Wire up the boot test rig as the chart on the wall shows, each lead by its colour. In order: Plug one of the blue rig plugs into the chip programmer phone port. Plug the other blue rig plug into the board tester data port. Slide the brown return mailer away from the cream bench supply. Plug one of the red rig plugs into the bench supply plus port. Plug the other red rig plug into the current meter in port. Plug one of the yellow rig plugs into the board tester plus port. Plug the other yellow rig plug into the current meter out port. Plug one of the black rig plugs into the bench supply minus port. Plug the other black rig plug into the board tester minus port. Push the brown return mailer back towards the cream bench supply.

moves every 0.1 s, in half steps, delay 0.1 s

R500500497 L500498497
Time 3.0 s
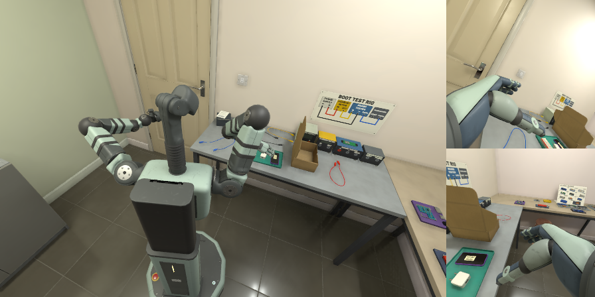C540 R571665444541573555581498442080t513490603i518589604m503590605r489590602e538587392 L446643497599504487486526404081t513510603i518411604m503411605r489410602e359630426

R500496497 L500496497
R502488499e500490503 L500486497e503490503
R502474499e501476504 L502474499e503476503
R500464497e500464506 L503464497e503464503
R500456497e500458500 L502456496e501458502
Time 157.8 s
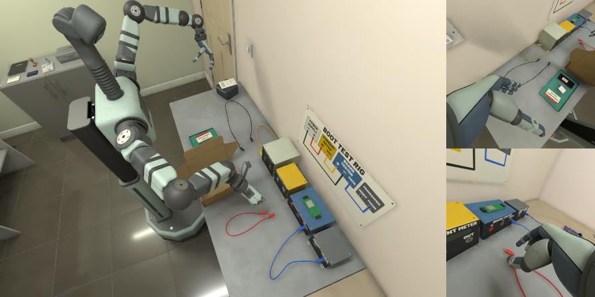C553 R522730344543588521547498412013t513521604i513558605m505537563r492534555e457647317 L461665514458567440418443494081t513510603i518411604m503411605r489410602e395595516

R481562468508528498500
R486556478506518498500
R490548488502510498500
R492534494500506500500
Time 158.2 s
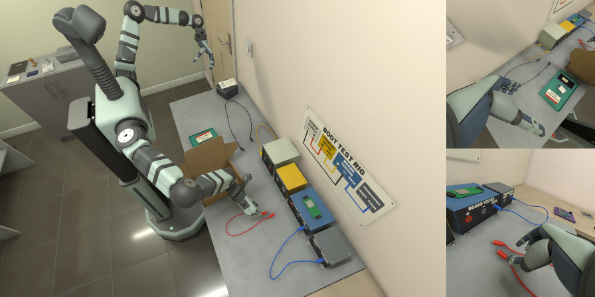C553 R519743337547587517531502405013t513521604i513558605m505537563r492534555e461651321 L461665514458567440418443494081t513510603i518411604m503411605r489410602e395595516

R496522498500502500500
R498510500
R498502500
hold
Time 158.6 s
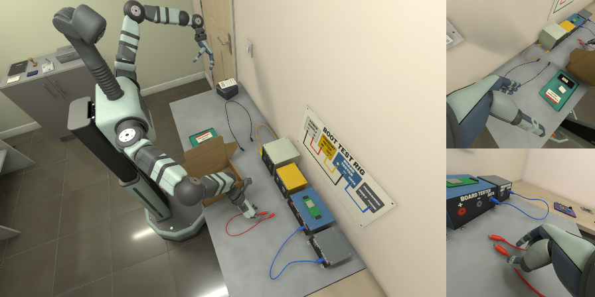C553 R519747337547586516530502405013t513521604i513558605m505537563r492534555e462652322 L461665514458567440418443494081t513510603i518411604m503411605r489410602e395595516

hold
hold
R508504502500504500500
R518512504500510500500
R526522506500512500500
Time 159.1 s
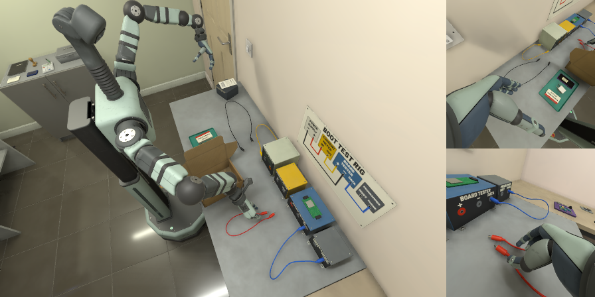C553 R520749337548587515527502404013t513521604i513558605m505537563r492534555e464653325 L461664514458567440418443494081t513510603i518411604m503411605r489410602e395595516

R530526506500514500500
R522522504
R512512504500504500500
R502504500
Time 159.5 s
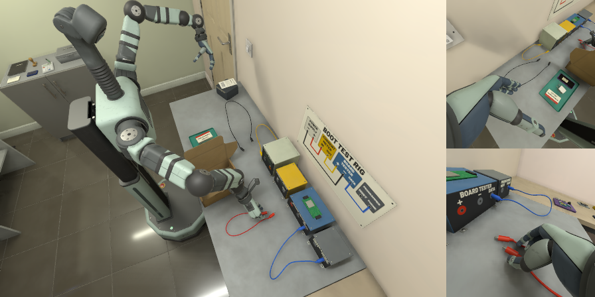C553 R526753338549587512520502402013t513521604i513558605m505537563r492534555e469657332 L462665514458567439418443494081t513510603i518411604m503411605r489410602e395595516

hold
hold
hold
hold
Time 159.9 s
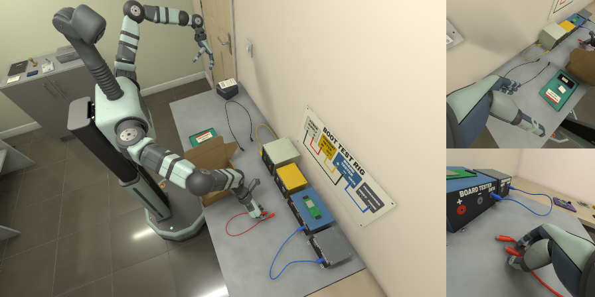C553 R526754338549587512520502402013t513521604i513558605m505537563r492534555e469657332 L461664514458567440418443494081t513510603i518411604m503411605r489410602e395595516

R498502500
R498506500
R498508500
R498508500
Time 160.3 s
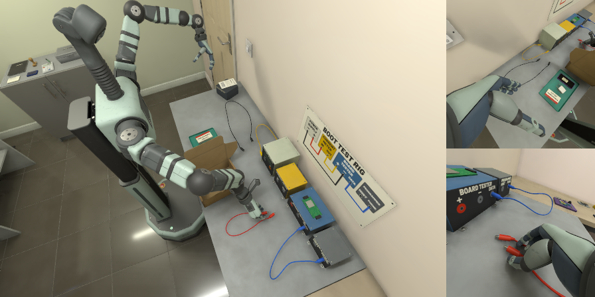C553 R526755338549587511520502402013t513521604i513558605m505537563r492534555e469658333 L461665514458567439418443494081t513510603i518411604m503411605r489410602e395595516

R498508500
R498508500
R498498500t500501500
Rt500506499i500496499m500500498r500500499
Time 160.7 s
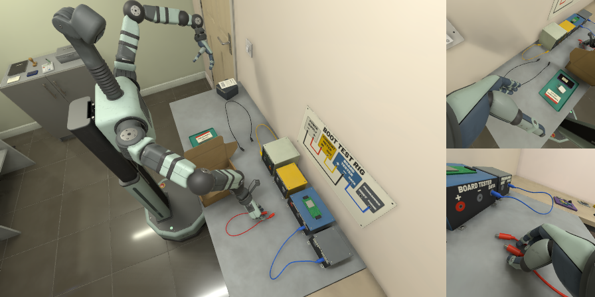C553 R526756338549587511520502402013t513521604i513558605m505537563r492534555e470659334 L461665514458567439418443494081t513510603i518411604m503411605r489410602e395595516

Rt501510498i501491498m500500497r500500497
Rt501511498i501490498
Rt500508498m500500497
Rt500506499i500494499m500500497r499500498
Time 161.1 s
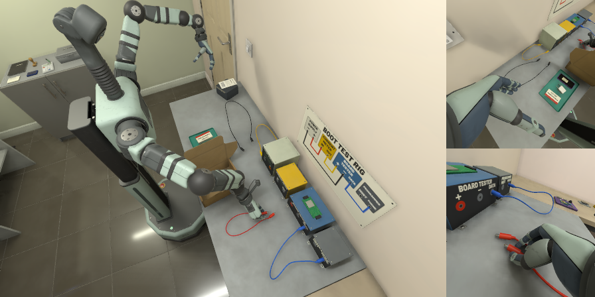C553 R526756338549587511520502402002t514529603i514551604m505537560r492534552e469659333 L461665514458567440418443494081t513510603i518411604m503411605r489410602e395595516

Rt500501500i500499500r499500498
R498500500t500499500i500501500m500500497r500500498
R498502500t500499500r500501498
R498504500t500501500i500499500r500501499
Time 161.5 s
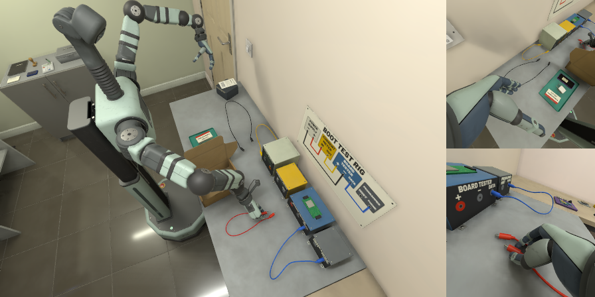C553 R526756338549587511520502402003t513528603i514552604m506537556r492534550e470659333 L461665514458567439418443494081t513510603i518411604m503411605r489410602e395595516

hold
Rm500500501r500500501
Rt500502500i500498500
Rt500503499i500497499
Rt500504499i500496499m500500499r500500499
Rt500505499i500495499
Rm500500498r500501498
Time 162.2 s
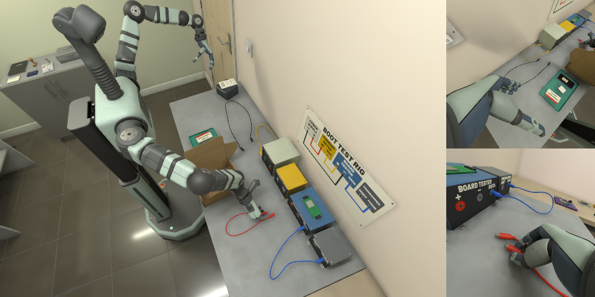C553 R526756338549586511520501402002t514529604i513551604m506537556r491535550e470659334 L461665514458567439418443494081t513510603i518411604m503411605r489410602e395595516

R498498500m500501498
R498494500t500506499i501495499r500501498
R498488500
R498474504t500503499i501497499
R498460510502500500500t500502499i500498499m500499501r500499501
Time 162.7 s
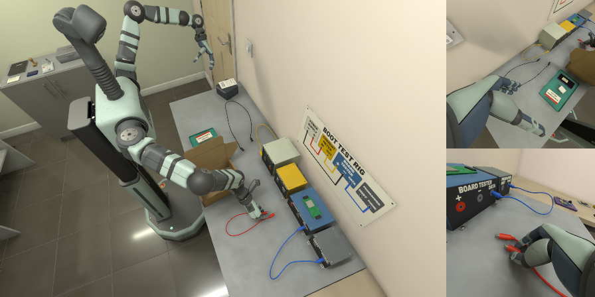C553 R526754338548587511520502402002t513530604i514551605m506538554r491536548e469657333 L462665514458567440418443494081t513510603i518411604m503411605r489410602e395595516

R496454526504498502500m500499502r500499502
R493456544508496502500r500499503
R493464568512494502500m500500502
R493470586514494504500
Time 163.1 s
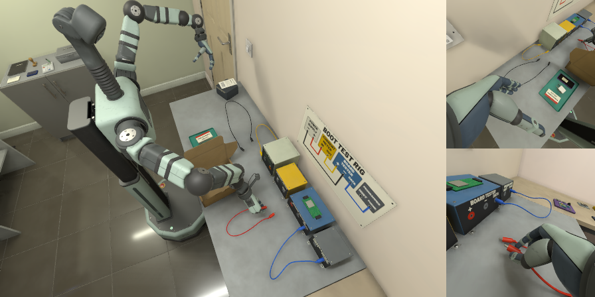C553 R525746345547587516522506403002t513529604i513551605m506537556r491535550e469653332 L461664514458567440418443494081t513510603i518411604m503411605r489410602e395595516

R490474598516492504500
R490476604518492504500
R488478606518492506500
R490480602518492506500
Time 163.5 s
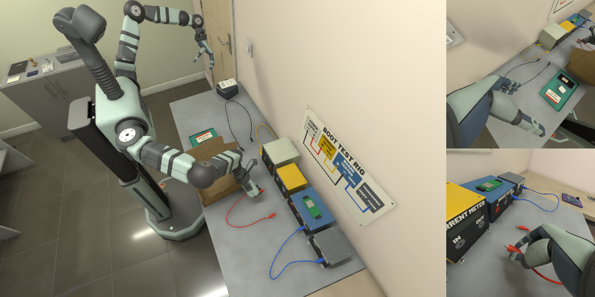C553 R524741365543585529527518405002t513529604i513551605m506537557r491535550e473650339 L461665514458567439418443494081t513510603i518411604m503411605r489410602e395595516

R493486592516492504500e517502534
R497496580514494504500
R503512558510496504500
R511524542508496502500
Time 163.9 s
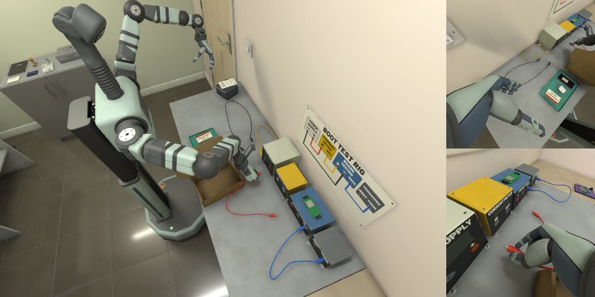C553 R523739384539583540531529409002t512529604i513551605m506537557r491535550e476651346 L461665514458567440418443494081t513510603i518411604m503411605r489410602e395595516

R520530526
R526532516
R526522510
R522512508
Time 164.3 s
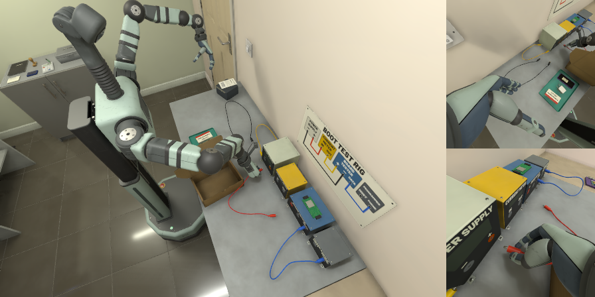C553 R528745390538582542532532411002t512529604i513551605m506537557r491535550e478655352 L461665514458567439418443494081t513510603i518411604m503411605r489410602e395595516

R514504504
R508500502
hold
hold
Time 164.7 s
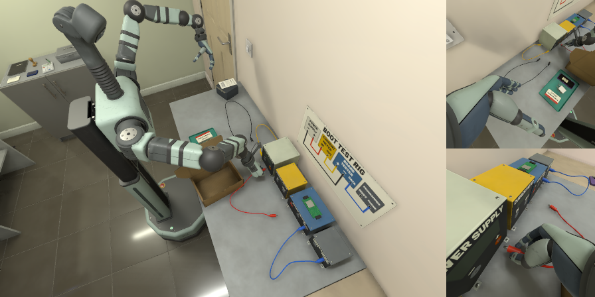C553 R531746391538582542532532411002t512529604i513551605m506537557r491535550e478655354 L461665514458567439418443494081t513510603i518411604m503411605r489410602e395595516

hold
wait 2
R500498500500508496500
R500498500502516492500
R502498502504520490500
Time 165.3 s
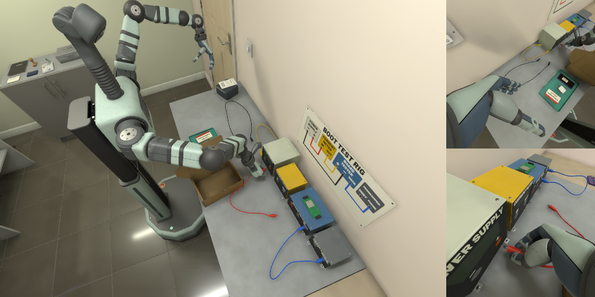C553 R532746391542581541528531409002t512529604i513551605m506537557r491535550e478656355 L461665514458567439418443494081t513510603i518411604m503411605r489410602e395595516

R502498500504518492500
R500498500502510494500
R498498500500504498500
hold
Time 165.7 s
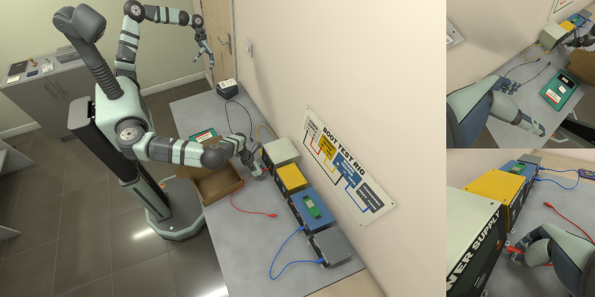C553 R532746391549579538521532408002t512529604i513551605m506537557r491535550e479657357 L461665514458567439418443494081t513510603i518411604m503411605r489410602e395595516

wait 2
R500498500500500498500
R504498500502500496500
R508498500502500494500t502502500
R510498500502500494500
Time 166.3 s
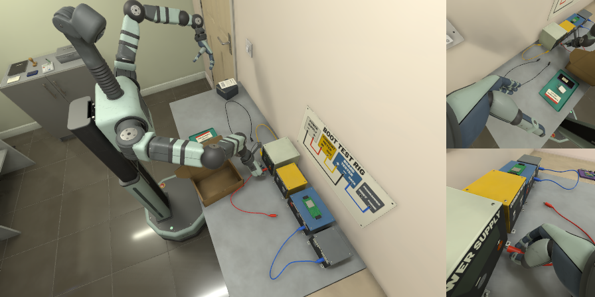C553 R533746391550578539522532408002t512529604i513551605m506537557r491535550e479657357 L461665514458567439418443494081t513510603i518411604m503411605r489410602e395595516

R508500504
R508500506
R508498506
R506498506
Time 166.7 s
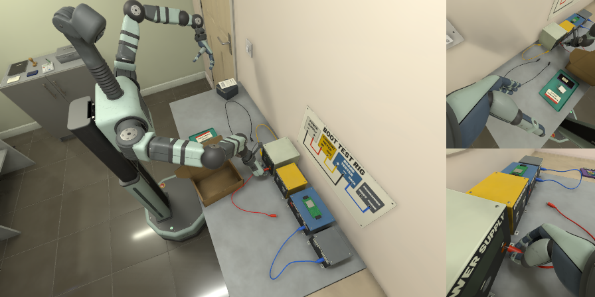C553 R535746392552576539522532408002t514529604i513551604m506537557r491535550e479658358 L461665514458567439418443494081t513510603i518411604m503411605r489410602e395595516

Rt499502499i500498500
hold
R498498500500498500500
hold
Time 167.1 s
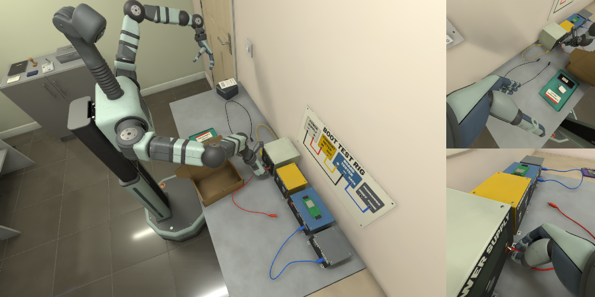C553 R536746392552576539522532408000t513532603i513550605m506537557r491535550e479658358 L461665514458567439418443494081t513510603i518411604m503411605r489410602e395595516

hold
Rt500501500i500497499
Rt500502500
Rt500503500i501496499m500500499r500500499
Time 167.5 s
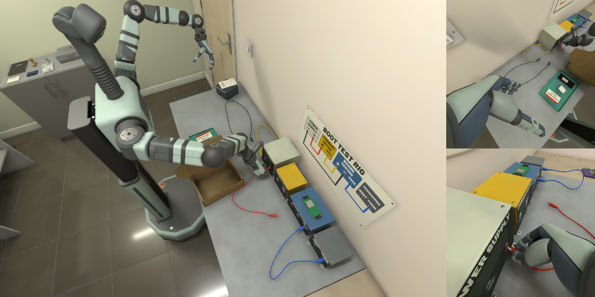C553 R536746392551576539523532408000t513532603i513549604m506537557r491535550e479658358 L461665514458567439418443494081t513510603i518411604m503411605r489410602e395595516

Rt500500501i500499500
Rt500499500
Rt500497500i500502500m500500501r500500501
Rt500493501i500506501m500499503r500499503
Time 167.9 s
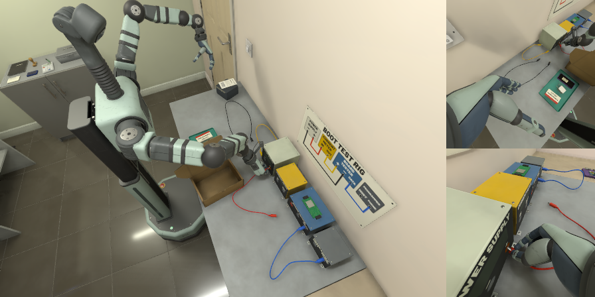C553 R536746392551576539523532408000t513533603i514548604m506537556r491535550e479658358 L461665514458567439418443494081t513510603i518411604m503411605r489410602e395595516

Rt499489501i499509501m500500506r500499505
Ri499508501
Rr500500503
Rt500497500
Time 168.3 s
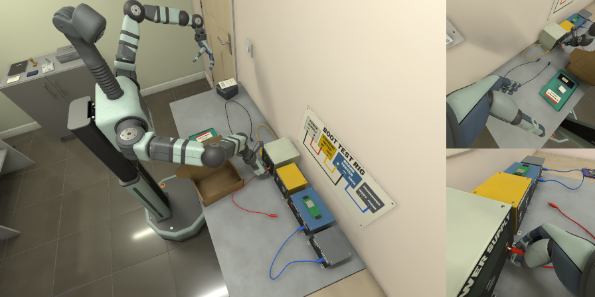C553 R536746393551576539523532408011t512523604i513557605m506537561r492534554e479658358 L461665514458567439418443494081t513510603i518411604m503411605r489410602e395595516

hold
hold
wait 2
R494496496500498502500
R488492494498494504500
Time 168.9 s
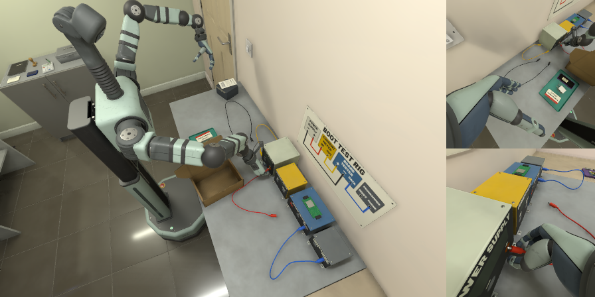C553 R536746393551576539523532408013t512521604i513558605m506537562r491534555e479658358 L461665514458567439418443494081t513510603i518411604m503411605r489410602e395595516

R482486490498488508500
R478482488496484512500
R480482488496484512500
R484486490498488508500
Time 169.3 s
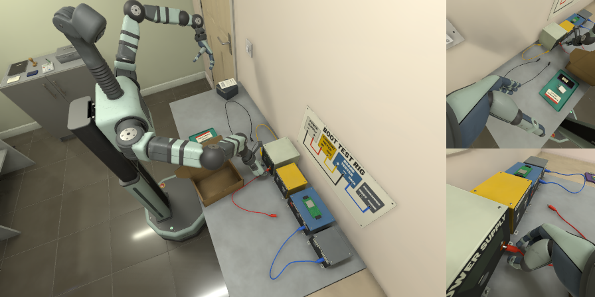C553 R532744391542580542529532410013t512521604i513558605m506537562r491534555e478654353 L461665514458567439418443494081t513510603i518411604m503411605r489410602e395595516

R490492494500494504500
R494496498500498502500
hold
hold
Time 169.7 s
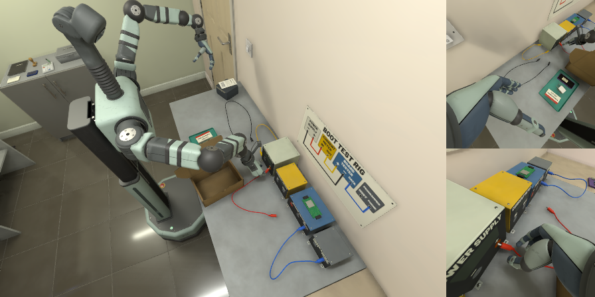C553 R531742390538582543532532411013t512521604i513558605m506537562r491534555e478652351 L461665514458567439418443494081t513510603i518411604m503411605r489410602e395595516

hold
R502502498502496494500
R506506498504492486500
R508512498508488478500
R512516498510484470500
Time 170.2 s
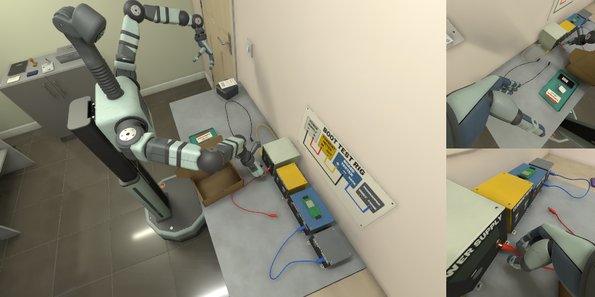C553 R532743390541578546537532413013t512521604i513558605m506537562r491534555e477654348 L461665514458567439418443494081t513510603i518411604m503411605r489410602e395595516

R514518496511482468500
R512518498511484468500
R510516498510486474500
R508514498508490480500
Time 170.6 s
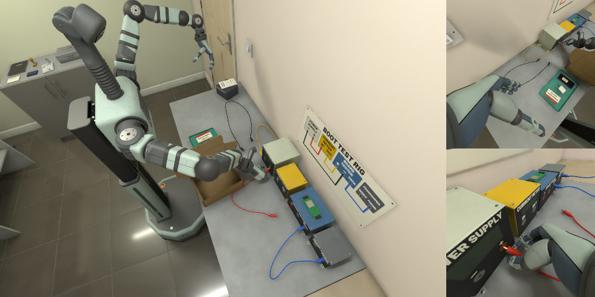C553 R535747390551565557553528420013t512521604i513558605m506537562r491534555e475657344 L461664514458567440418443494081t513510603i518411604m503411605r489410602e395595516

R504510500
R500508502
hold
R498500500
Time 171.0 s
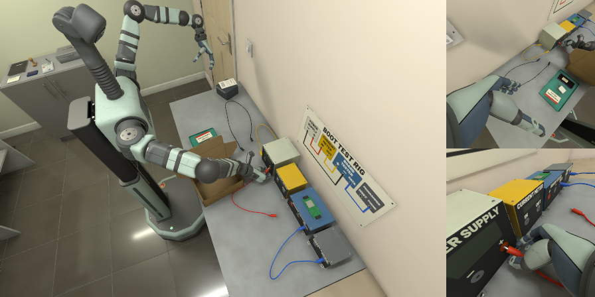C553 R536749390553560560558527423013t512521604i513558605m506537562r491534555e475659344 L461665514458567439418443494081t513510603i518411604m503411605r489410602e395595516

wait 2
Rt500504500i500496500
Rt500505500i500495500
Rt500505500i500495500
Rt500504500i500495500
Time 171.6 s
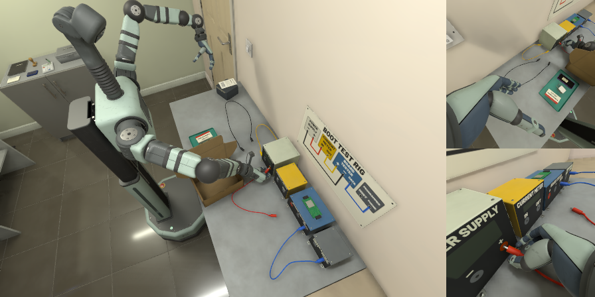C553 R536750390553560560558527423008t512525604i513554605m506537562r491534555e475659344 L461665514458567439418443494081t513510603i518411604m503411605r489410602e395595516

Rt500504500i500495500
Rt500504500i500494500
Rt500501500i500498500
Rt501504499i501495498
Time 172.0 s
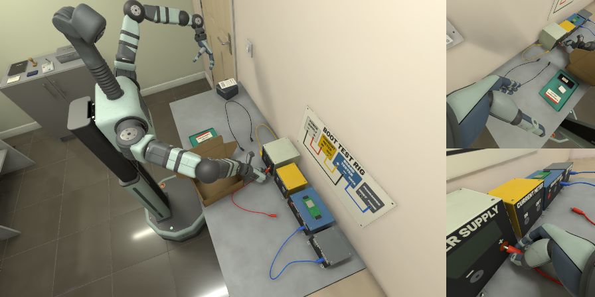C553 R536749390553560560558527423003t512527605i513550606m506537562r491534555e475659344 L461665514458567439418443494081t513510603i518411604m503411605r489410602e395595516

Rt501508497i501492496m500500497r500500497
Ri501492497
Rt501509498i501492498
Rm500500497r500500498
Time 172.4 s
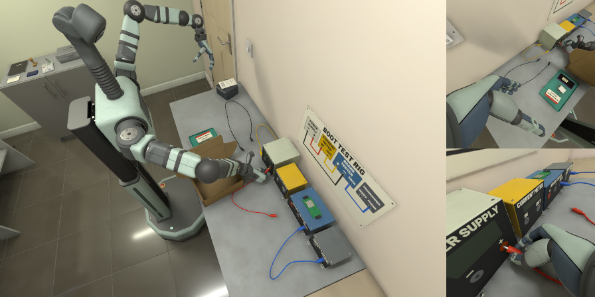C553 R536749390553560560558527423002t512528604i513549605m506537559r491534553e475659344 L461665514458567439418443494081t513510603i518411604m503411605r489410602e395595516

Rt501508498r500500498
Ri501491497m500500497r500500498
hold
R496498500500502502500m500500498r500500498
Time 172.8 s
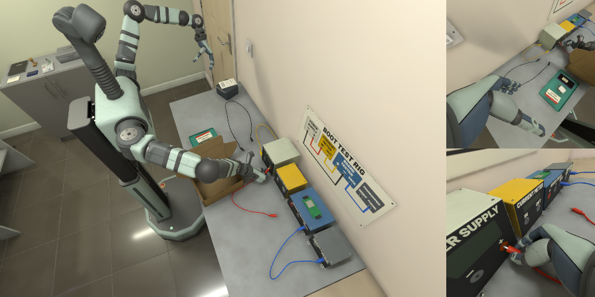C553 R536749390553560560558527423002t512528605i513549606m506537556r492534551e475659344 L461665514458567439418443494081t513510603i518411604m503411605r489410602e395595516

R492496500498504508500
R488494498494508516500m500500498r500501498
R484492498492512522500
R482490500490514528500
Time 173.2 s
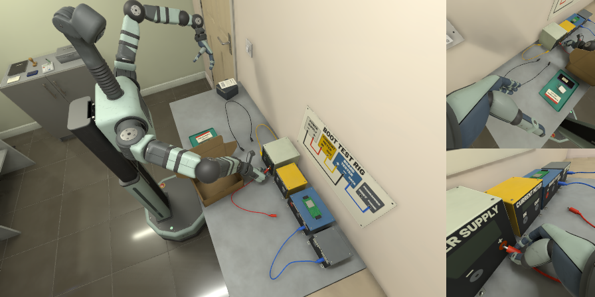C553 R535749390550566556552529420002t513528605i513549606m506537554r491535549e475658344 L461665514458567439418443494081t513510603i518411604m503411605r489410602e395595516

R480490500490516530500
R480490498490516530500
R480490496488516530500
R480488498488516530500
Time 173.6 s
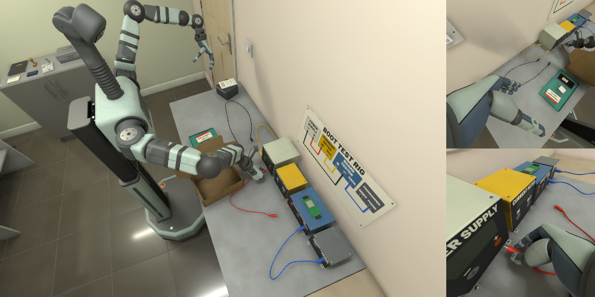C553 R531748389541579546536532413002t513528605i513549606m506537554r491535548e477656350 L461665514458567439418443494081t513510603i518411604m503411605r489410602e395595516

R480490498490516530500
R482492498490514526500
R486492498492510520500
R492494498496506512500
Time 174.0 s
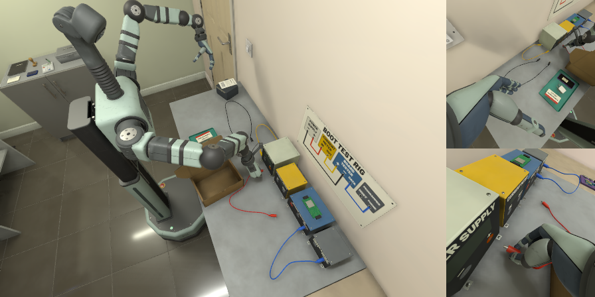C553 R527746389529589536521531407002t513528605i513549606m506537554r491535548e479654357 L461665514458567439418443494081t513510603i518411604m503411605r489410602e395595516

hold
hold
hold
hold
hold
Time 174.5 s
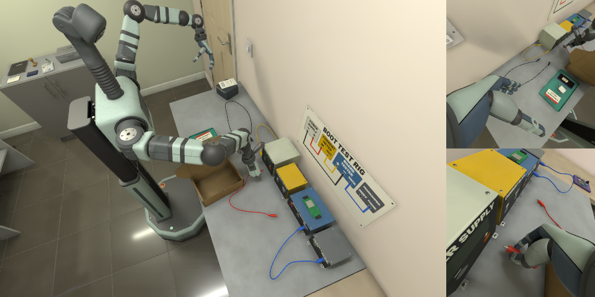C553 R526746388526590535518531407002t513528605i513549606m506537554r491535548e479654358 L461665514458567439418443494081t513510603i518411604m503411605r489410602e395595516

R500500500500500498500
R504500500502500494500
R506500500502498492500
R508498500502498492500
R508498502504498492500e498508494
